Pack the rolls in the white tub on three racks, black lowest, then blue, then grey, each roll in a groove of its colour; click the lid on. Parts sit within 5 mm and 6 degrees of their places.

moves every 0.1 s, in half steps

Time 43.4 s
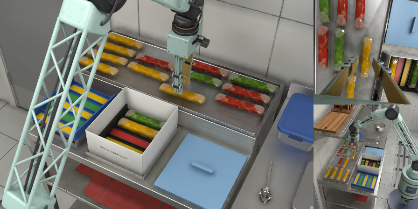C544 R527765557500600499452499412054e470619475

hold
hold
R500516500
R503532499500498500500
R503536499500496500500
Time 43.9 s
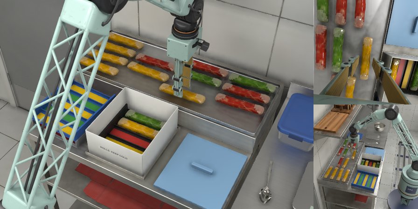C544 R527770557500600500453500412054e471619476

R501526498500496500494
R500514500
R500506500500500500480
R500502500
R500502500
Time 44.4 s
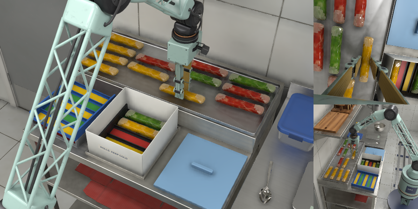C544 R528772557500600500454500411037e472621477

hold
hold
hold
R500474500
R497446497
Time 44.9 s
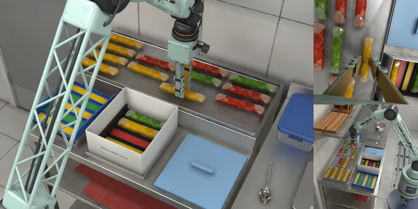C544 R528769557500600500454500411035e472620476

R481434481
R462448464
R445470445
R433488435
R429500429
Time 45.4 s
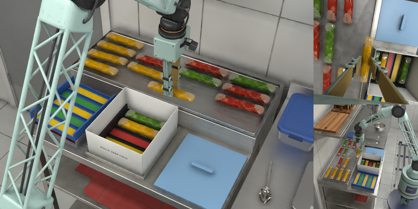C544 R516760546501600501454501411035e461610464

R425498428497502501500
R427498429
R429498429
R429498429
R427498429497502503500
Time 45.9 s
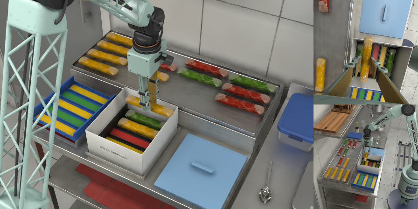C544 R495760525501600501453502412035e448600448

R429498429
R432498433
R442498442
R451500452
R464500464
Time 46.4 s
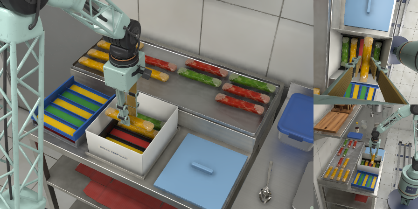C544 R479760509501600501453501412035e437594434

R478500478
R491498490
hold
hold
hold
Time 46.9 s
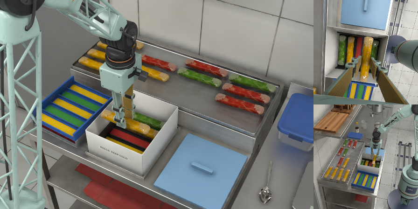C544 R477760507500600500453500412035e436594432

R500522500
R500546500
R501570503
R500578500
R500580500
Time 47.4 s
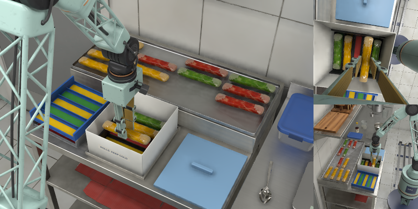C544 R477776507500600499453499412035e442597442

R498572499
R500556500
R500542500
R501530498
R498524499502500501505
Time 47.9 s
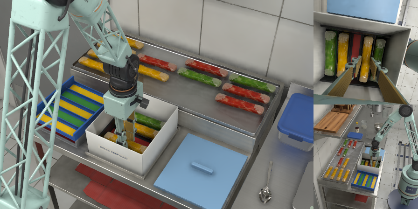C544 R477789507500600499453499412035e448602454

R500512500
R500502500
hold
hold
hold
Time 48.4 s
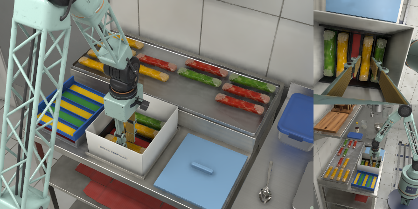C544 R477790507500600500453500412040e449603455

R500484500
R500466500
R501446498
R500438500
R500430500
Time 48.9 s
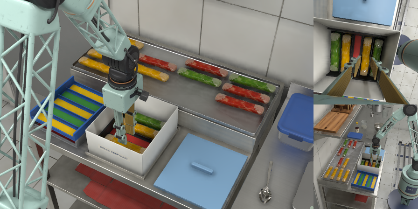C544 R477778507500600501453500412040e444599446

R503430503
R521430507
R545436515498500499514
R574460525
R592486533
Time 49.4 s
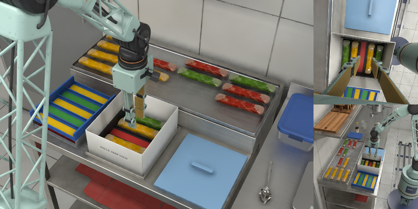C544 R488762511500600500453500412049e442596437

R602502537
R602504535
R604502535
R604502535
R602502535501498496500
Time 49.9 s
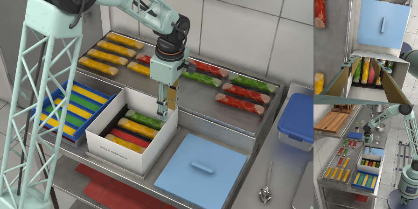C544 R515762520498600499453499412054e458602448

R604504537
R604504535
R604502535
R604502535
R604504535
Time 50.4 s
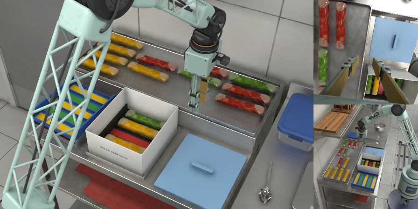C544 R540762529498600499454499411054e474612458

R604508535501498496500
R602508535
R602510535
R600512534
R591512531
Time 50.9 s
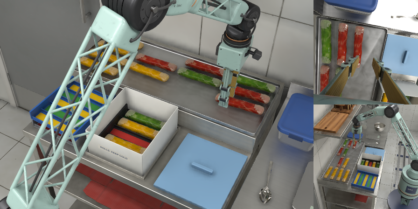C544 R569764539498600499455498411054e492625467

R575510528
R552508520
R536508512
R519504506
hold
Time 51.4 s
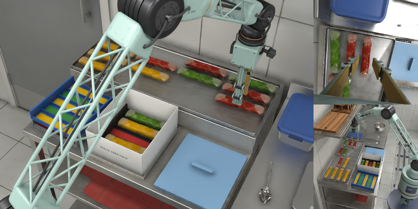C544 R580765543499600500454499411054e500633471

hold
hold
R501518498501498498500
R503534497
R505536497500498500500
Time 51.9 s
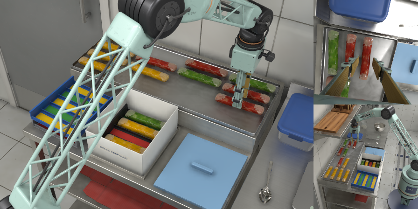C544 R580770542500600500455500410054e501633472

R503524499500500500494
R500512500
R500506500500500500480
R500504500
hold
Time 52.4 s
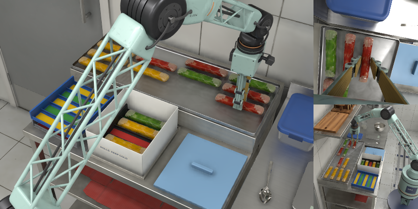C544 R581772542500600500456500410037e502634472

hold
hold
hold
R500474500
R494446498
R467438491
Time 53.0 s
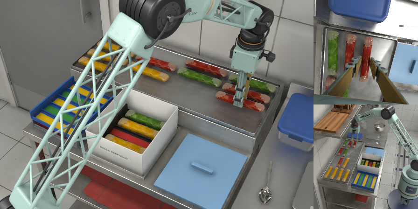C544 R581769542500600500456500410035e500633471

R436454484
R410474478
R399486474
R396494475499502502500
R397494473
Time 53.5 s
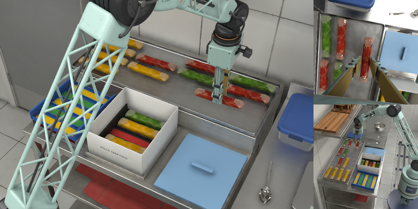C544 R557760537501600501455501411035e483618463

R395496473
R395498475
R395498473497502503500
R397498473
R397498473
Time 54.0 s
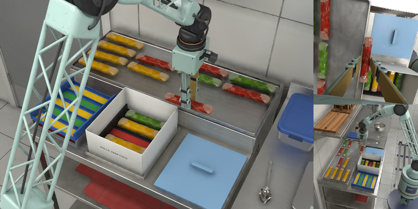C544 R529760529502600501454502411035e465607455

R395498473
R395498473
R395500475499502504500
R396500475
R401498475
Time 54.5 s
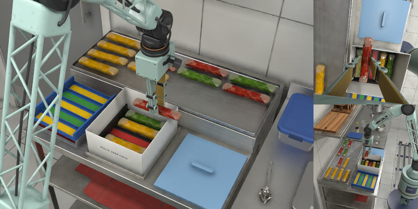C544 R501760522502600501453502412035e449600446

R412498479
R426498481
R445500488498502506500
R465500492
R484500499
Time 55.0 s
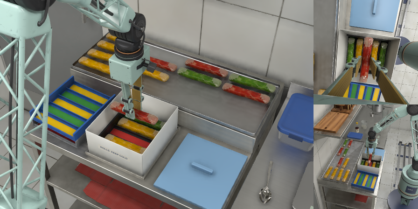C544 R483760518502600500452501412035e440596440

hold
hold
hold
R500522500
R500546500
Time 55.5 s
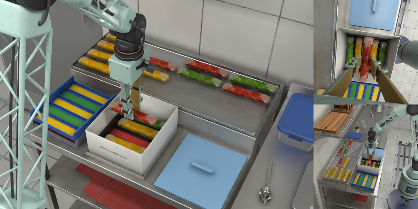C544 R483760517500600500452500412035e441597441

R500570500
R500578500
R500580500
R500572500
R500556500
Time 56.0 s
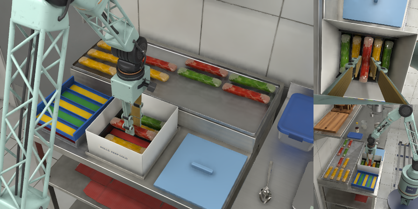C544 R482782517500600499452499412035e449603456

R500542500
R499528497
R500522500502500501505
R500512500
R500504500
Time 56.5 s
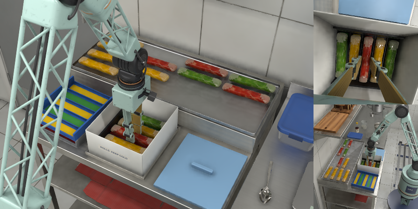C544 R483790517500600500452500412035e452606461

hold
hold
hold
R500484500
R500466500
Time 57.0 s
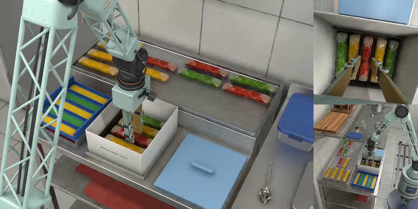C544 R483789517500600500452500412040e452606460

R500446500
R500438500
R500430500
R499430504
R488430521
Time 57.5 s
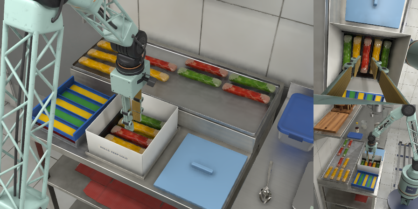C544 R483774518500600501452500412040e445599448

R478436547498500499514
R465460573
R456490593
R453506602
R451506602501502503500
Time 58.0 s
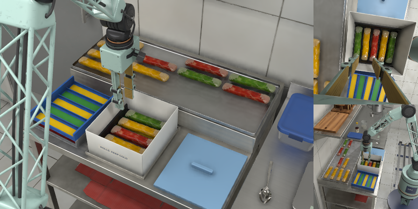C544 R473763537501600499452499412054e440601455

R451504602
R451506602
R451506602
R451506602
R451506602504502501500
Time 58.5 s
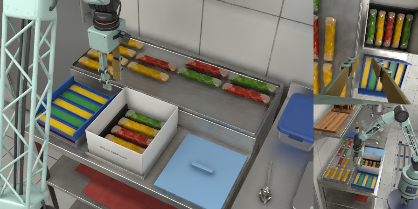C544 R461764561501600498451499413054e436609473

R451506602
R451506602
R451506600
R457506589
R464506574
